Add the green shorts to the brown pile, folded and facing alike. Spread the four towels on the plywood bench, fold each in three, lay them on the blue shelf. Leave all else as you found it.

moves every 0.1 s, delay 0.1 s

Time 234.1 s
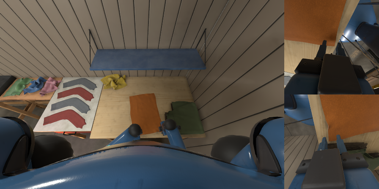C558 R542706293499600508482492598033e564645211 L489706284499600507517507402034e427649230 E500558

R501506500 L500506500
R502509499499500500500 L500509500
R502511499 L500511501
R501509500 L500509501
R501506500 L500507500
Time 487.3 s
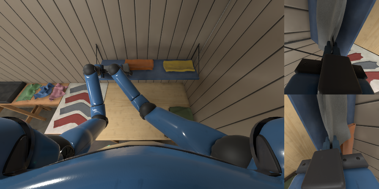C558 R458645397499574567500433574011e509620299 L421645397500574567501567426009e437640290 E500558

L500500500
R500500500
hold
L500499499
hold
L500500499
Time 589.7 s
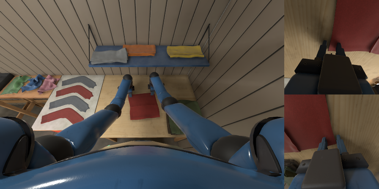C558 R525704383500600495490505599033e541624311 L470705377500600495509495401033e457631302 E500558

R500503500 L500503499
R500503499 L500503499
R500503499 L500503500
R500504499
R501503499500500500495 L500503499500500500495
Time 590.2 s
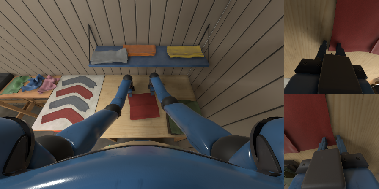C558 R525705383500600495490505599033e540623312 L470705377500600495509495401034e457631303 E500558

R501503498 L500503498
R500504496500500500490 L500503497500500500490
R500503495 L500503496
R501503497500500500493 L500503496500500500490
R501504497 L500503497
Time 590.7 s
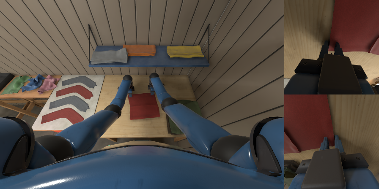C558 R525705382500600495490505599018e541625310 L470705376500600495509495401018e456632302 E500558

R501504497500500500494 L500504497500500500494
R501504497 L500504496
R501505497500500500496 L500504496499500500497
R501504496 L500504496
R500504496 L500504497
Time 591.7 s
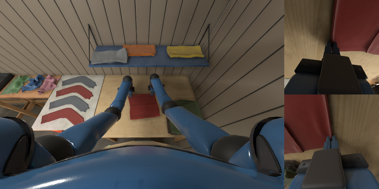C558 R525705380500600496490504599006e541628307 L471705374501600495509495401008e456634299 E500558

hold
hold
R501497496501500500500 L500496496502500500500
R502488493503500500500 L502487494504500501500
R503476490506501500500 L503476492506500501495
R504468486508501500500 L504467489508500501500
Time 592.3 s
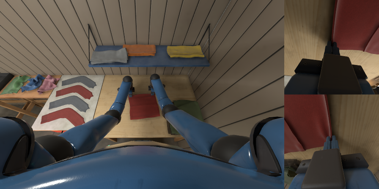C558 R526699377500600501491499600006e543634298 L472699371500600501509501400007e456638292 E500558

R505467482509500500495 L505467483510500501500
R506469479510500501500 L506470479511500501500
R506474475511500501500 L506474476511500501500
R506478472512500501500 L506478473511500501500
R506482469512500501500 L505482469511500501500
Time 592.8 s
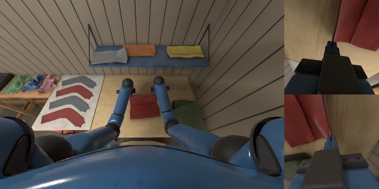C558 R529684365498598521491479597004e547646277 L475683360498598522509522403003e455647273 E500558

R506486467511500501500 L505486467511500501500
R505490466511500501500 L505491466511500501500
R504495465511500501500 L505495465511500501500
R504500465511500501500 L505500464511500501500
R504505465511500501500 L504505465511500501500
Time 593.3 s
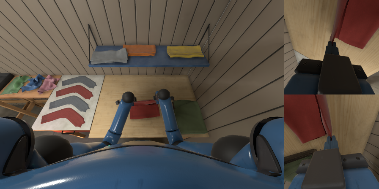C558 R532680344496590543492457590004e553652250 L478679339496590543508544410003e448652249 E500558

R503510466511500500500 L503510466510500501500
R503514468510500500500 L502514468510500501500
R502519471510500501500 L502519471510500501500
R502524474510500501500 L502524475510501501500
R502529479509500501500 L502529480509501500500
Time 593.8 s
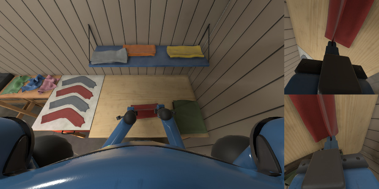C558 R533688330496582557493443581004e564648221 L479688325494581558507559419003e433650229 E500558

R502531484508500501500 L502531484508500500500
R501526490507500501500 L501527489506500500500
R500519493505499501500 L500519494504500500500
R500510497 L500510497502500500500
R501503499501500500500
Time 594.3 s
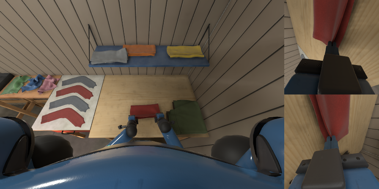C558 R534700324494575565493434575004e569645213 L480700319494575566507566426003e426648226 E500558

hold
hold
hold
L500500500501500500500
R500499500500500500510 L500499500500500500510
R500498500500500500506 L500498500499500501507
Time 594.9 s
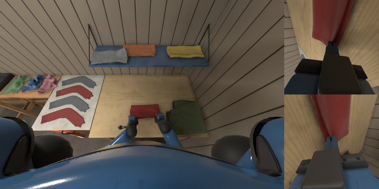C558 R534700324494575566493434575004e569645213 L480700319494575566507566425003e426648226 E500558

R500497501499500500515 L500497501499500500516
R500497501 L501497501
R499497501499500500514 L500497500499500500521
R499497500 L500497500
hold
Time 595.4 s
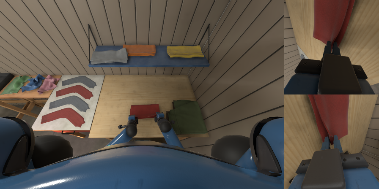C558 R534699324494576564493435576028e568645213 L480699319494576565507565424028e426648226 E500558

R500499500
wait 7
L500499500
hold
hold
hold
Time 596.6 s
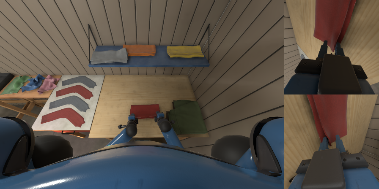C558 R534699324494576564493435576028e568645213 L480698319494576565507565424028e426648226 E500558

R501500499496501499500 L500500499496500500500
R501501498492501499500 L501501498492500499500
R500502498489500499500 L501502497489500499500
R500502497486500499500 L500502496486500499500
R500502495484500499500 L501502496484500498500
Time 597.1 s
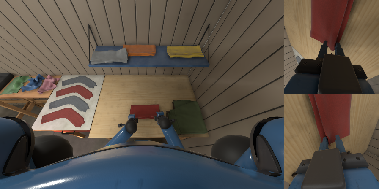C558 R534699323496586551493448585028e565647218 L480699318495586551508552415028e431649227 E500558

R501502495483500499500 L501502496483500498500
R501502495484500498500 L501502495484500498500
R501502494484500498500 L500502494484500499500
R500502492483500499500 L500502492484500499500
R500501490484500499500 L501501490484500499500
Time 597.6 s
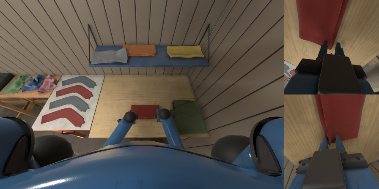C558 R534700320498597522491477597028e559651231 L480700315498597523509523403028e439651234 E500558

R501500485485500498500 L502500485484500499500
R501498481486500498510 L503498481486500499510
R497492482492500499500 L505492483492500499500
R493486488498500500520 L509486489499500500520
R489486500502500501500 L511486502503500500500
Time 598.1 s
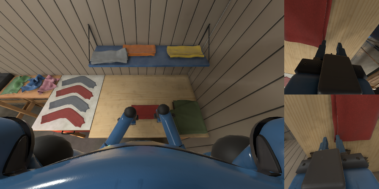C558 R533697311500600504491496600028e558651234 L483697307500600505509505401048e441652237 E500558

R486489513505500501525 L511489515505500500505
R486493520505500500500 L510493523505500500500
R488497522504500500503 L509497524504500501503
R491499519503500501500 L507499520503500501500
R494499513502500501500 L505499514502500500500
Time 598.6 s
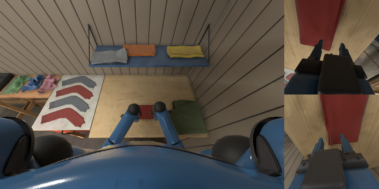C558 R526694320499599512491488599056e556652241 L488694317499599512509512401056e446652244 E500558

R497499506 L502499506
R499499501501500500500 L501499501
hold
hold
R500503499500501500500 L500503501501502500500
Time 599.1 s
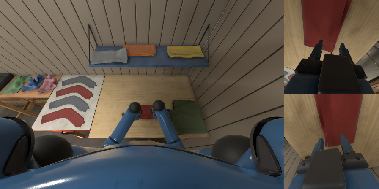C558 R526694322499599513491487599056e556652242 L489694319499599513509513401056e447652246 E500558

R501506497500503500500 L500506502501504500500
R501509495501505500500 L501509502500505500500
R501512495501506500500 L501512503500505500500
R501514496500504500500 L500514502500504500500
R500514498500502500500 L500513501
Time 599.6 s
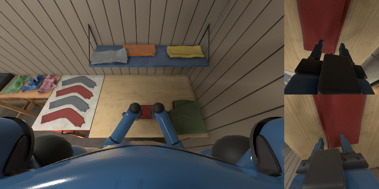C558 R526699320500599514499486599056e557652240 L489699320500599514501514401056e446652245 E500558

R500511499 L500511501501501500500
R500508500 L500508500
L500504499500500500500
hold
hold
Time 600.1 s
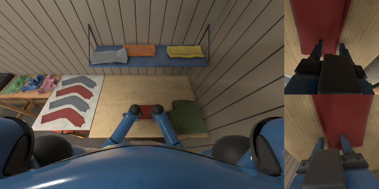C558 R526703320500599514500486599056e557652239 L489703320500599514500514401056e446652245 E500558

hold
R500501499 L500500500
R500502500 L500501500
R500503500 L500502501
R500503500 L500503501
R500503500 L500503500
R500503501 L500503500
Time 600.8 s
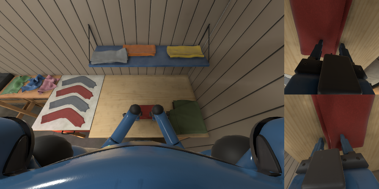C558 R526704320500599514500486599056e558652239 L489704321500599514500514401056e446652245 E500558

R500503501500500500493 L500502501500500500493
R500502502 L500502502
R500502504500500500486 L500502504500500500486
R500503505 L500501505
R500502503499500500492 L500502504499500500490
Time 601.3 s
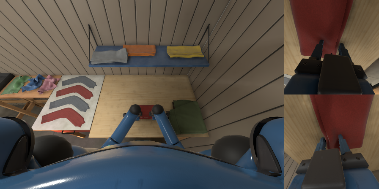C558 R526705322500599515500485599042e557652240 L489704322500599515500515401043e447652246 E500558

R501502503 L500502503
R501503502499500500493 L500502502499500500492
R501502503 L500502503
R501503503499500500492 L499502503499500500492
R501502504 L499502504
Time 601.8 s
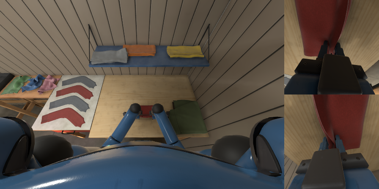C558 R526704323500599515500485599022e557652241 L489704324500599515500515401023e448652247 E500558

R501502503499500500493 L500503503500501501492
R501503504 L500503503
R501503504499500499491 L499503503499500500492
R501502504 L499503504
R501503504499500500493 L499504504499500500493
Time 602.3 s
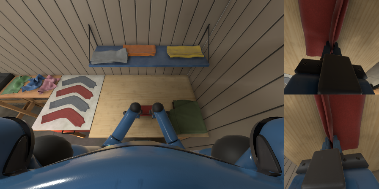C558 R526704325500599515500485599014e556652243 L489704325501599515500515401013e448652249 E500558

R501503504500500500493 L499503504499500501493
R501502504500500499494 L499504503499500501494
L499504502500500501494
L499504501500500500495
L499504500
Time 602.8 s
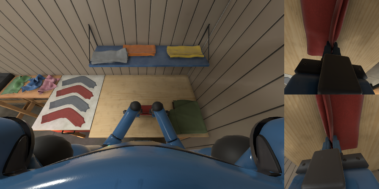C558 R526704326500599514500486599013e555652244 L489703327500599515500515401011e449652249 E500558

hold
hold
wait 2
R501502501 L499502500
R501497501e500493500 L499497500e500493500
R501490501e500486500 L500491500e500486500
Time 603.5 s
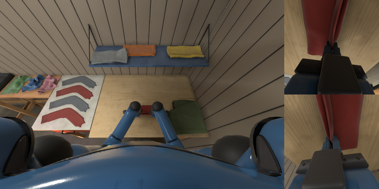C558 R526704326500599514500486599012e555652244 L489703326501599515500515401010e449652249 E500558

R501483501e500481500 L500483500e500481500
R501477500e500480500 L499476499e500480500
R500474499e500479500 L499474499e500479500
R500477499e500479500 L499478499e500479501
R501480500e500479500 L500480500e500479501
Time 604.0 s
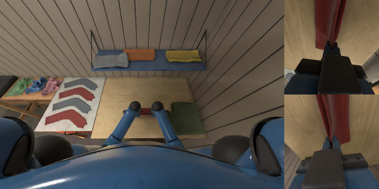C558 R526703326500599514500486599012e555652244 L489702326501599514500514401010e449652249 E500558

R501479501e500479500 L500479500e500479501
R501479500e500479500 L500479500e500479500
R500480500e500479500 L500480500e500479500
R500480500e500479500 L499480500e500479500
R500479500e500479500 L499479500e500479500
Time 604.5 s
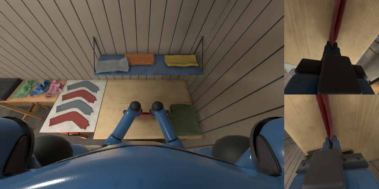C558 R526703326500599514500486599012e555652244 L489703326501599514500514401010e449652249 E500558

R500480499e500479499 L500479500e500479500
R501480500e500479499 L500479500e500479500
R501482500e500479499 L500482500e500479500
R500487500e500481499 L500488500e500481500
L499494500
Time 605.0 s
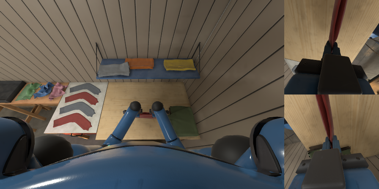C558 R526704326500599514500486599012e555652244 L489704326500599514500514401010e449652249 E500558

hold
hold
R501498500 L500499500
hold
hold
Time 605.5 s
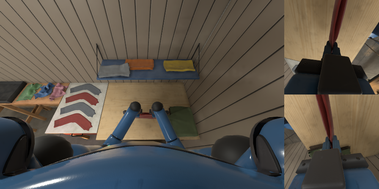C558 R526704326500599514500486599012e555652243 L489704326501599514500514401010e449652249 E500558

hold
hold
hold
hold
hold
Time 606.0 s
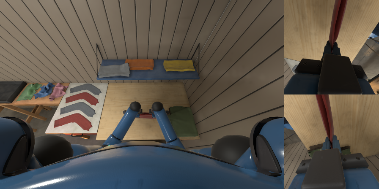C558 R526704326500599514500486599012e555652243 L489704326501599514500514401010e449652249 E500558

hold
hold
hold
hold
R500490503502500500500 L500490503502500501500
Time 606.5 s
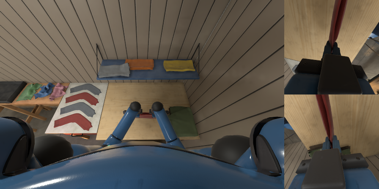C558 R526704326500599514500486599012e555652243 L489704326501599514500514401010e449652249 E500558

R501479507505500500500 L500479507505500501500
R502468511508500500500 L501468511508499500500
R502460514510500500500 L501460513510499500500
R502455515510500500500 L501456514510500500500
R502455515510500500500 L502455515510500500500
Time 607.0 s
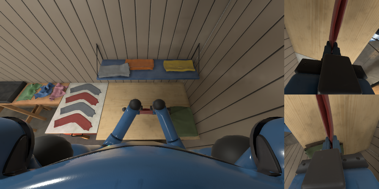C558 R527686332500596528500472596012e555652244 L490686332500596528500528404010e449652250 E500558

R502456517511500500500 L502455517511499501500
R502456517511500500500 L502456517511499501500
R502455517510500500500 L502456517510500500500
R503456518510500499500 L502456517510500500500
R503456519510501499500 L503456518510500500500
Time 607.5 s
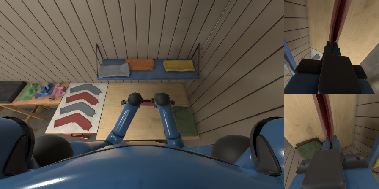C558 R528661341499588547500453588012e552652251 L491661341500589546501546411010e454651257 E500558

R503456519510500500500 L503456519510500500500
R504456519510500500500 L503456520510500500500
R504456520509500500500 L504457520510500500500
R504457521509500500500 L504457521510499501500
R504459524509500500500 L504458523510500501500
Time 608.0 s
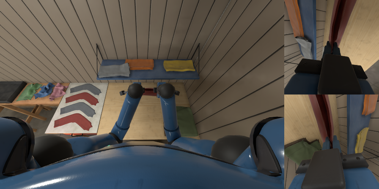C558 R530635354499578563500437578012e548650266 L493635353499578563501563422010e462648269 E500558

R505461527509500500500 L504461527509500500500
R505463530508500499500 L504463531508500500500
R505468535507501499500 L504468535507500500500
R505474539506501500500 L505474539507500500500
R505481542505500500500 L505481542505500500500
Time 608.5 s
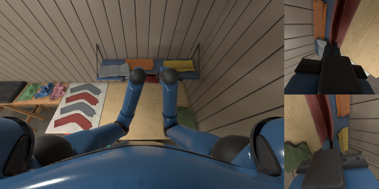C558 R532618370500570572500428570012e544643284 L495618370499570572500572430010e470640285 E500558

R505486543504500500500 L504486543504500500500
R504490544504500500500 L504489544504500500500
R503492545504500500500 L503492545504500500500
R502495545504500500500 L502496546504500499500
R501498546503500500500 L501498546504500499500
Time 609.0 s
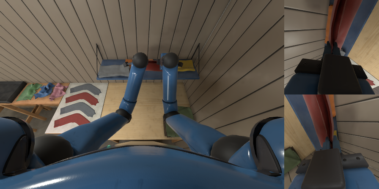C558 R534613395500565576500424565012e544635299 L497613395499565576501576435010e473630299 E500558

R500500546503500500500 L500500546503500500500
R500501544503500500500 L500502544503501500500
R500502536503500500500 L500502535503501500500
R500502525 L499501525
R500501511 L500501512
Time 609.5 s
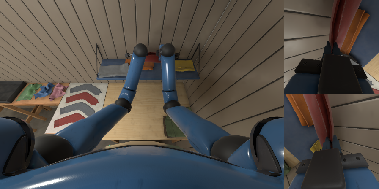C558 R534613416500562578500422562012e544626308 L497614416499562578500578438010e473621308 E500558

R500500502 L500500502
hold
hold
hold
hold
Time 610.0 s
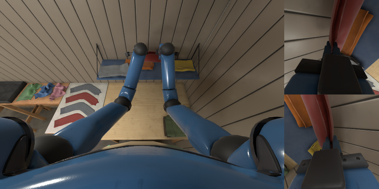C558 R534613418500562579500421562012e544626309 L497614417499562578500578438010e472621309 E500558

R500501500 L500501500
R500505499 L500505500501500500500
R500510499 L500510499
R500517499 L500516498
R499522497 L500521498
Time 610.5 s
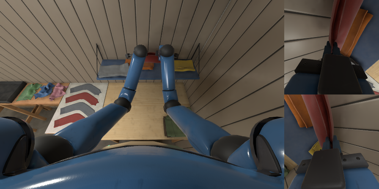C558 R534618417500562578500422562012e545628307 L497618417499562579500579438010e472623307 E500558

R499522493500499500500 L500523494500500500500
R500521489498499500500 L500521489499500500500
R500520485497500500500 L500519484497500500500
R500518482497500500500 L500518482497500500500
R500517480496500500500 L500517481496500500500
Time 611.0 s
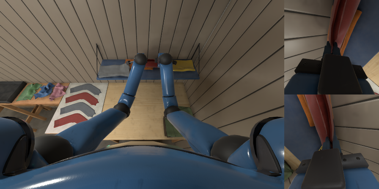C558 R534630411499565576500424565012e545634299 L497630411499565576500576435010e470629301 E500558

R500516481495500500500 L500517480496500500500
R500517481495500500500 L500517481495500500500
R500518481495500500500 L499517482495500500500
R500518481495500500500 L500518481495500500500
R501517482495500499500 L500517482495500500500
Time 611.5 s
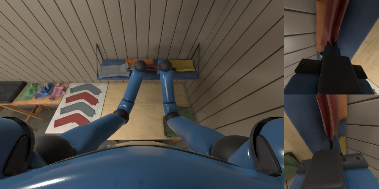C558 R534640400499571570500430571012e546639292 L497640400499571571501571429010e469635294 E500558

R501514486496500499500 L500514486496500500500
R500510491498500500500 L500510491
R500506495 L500506495
L500501499499500500500
L500500500
